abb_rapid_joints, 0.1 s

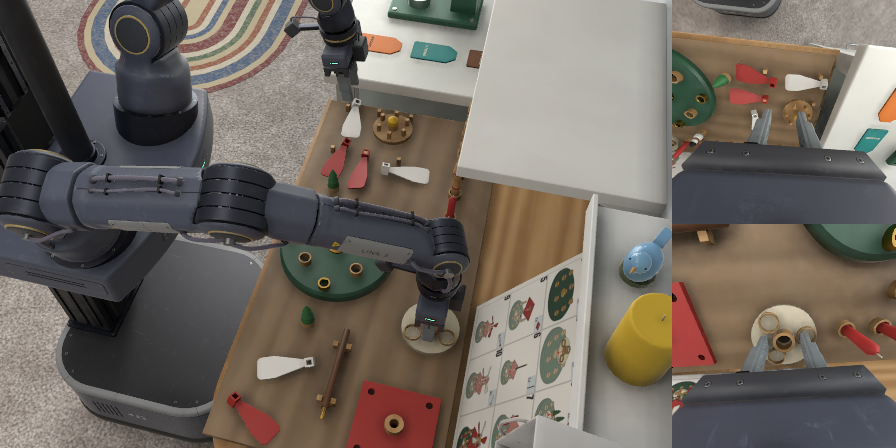R joints -4 75 4 45 -27 65 18, 657 -125 37, 0 0 -100, 0 100 0, 46. L joints -3 19 -13 117 -25 35 9, 416 279 156, 14 0 -99, 0 100 0, 36. Torso joints 452. Base. Camera 672 -711 1106, -17 56 -81, 97 25 -3
T_ROB_R: MoveAbsJ [-4.0,74.8,4.0,44.6,-26.5,65.0,17.6], vmax, fine, tool0;
T_ROB_R: g_MoveTo 46.3;
T_ROB_L: MoveAbsJ [-3.0,19.0,-13.2,117.2,-25.1,35.2,8.7], vmax, fine, tool0;
T_ROB_L: g_MoveTo 35.5;
Set_torso [452.0];
Set_base [0.0,0.0,0.0];

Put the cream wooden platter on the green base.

T_ROB_R: MoveAbsJ [-4.0,74.9,4.0,44.6,-26.5,65.0,17.7], vmax, fine, tool0;
T_ROB_R: g_MoveTo 26.3;
Set_base [-0.1,0.0,0.0];
